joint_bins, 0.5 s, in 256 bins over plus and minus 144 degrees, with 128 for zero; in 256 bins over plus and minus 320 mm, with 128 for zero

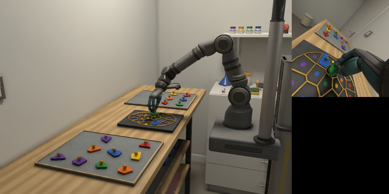R joints 1 13 3 114 62 52 -106, 456 153 73, 5 21 -98, 36 91 21, 4, tips 12 32 104, 21 47 105, 5 50 105. Torso joints 526. Base. Camera 29 1360 512, 35 -90 -28, -93 -36 -2

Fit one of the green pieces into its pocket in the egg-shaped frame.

130 129 127 129 129 129 124 0 128 128 128 128 128 128 128 128 128 128 128 128 128
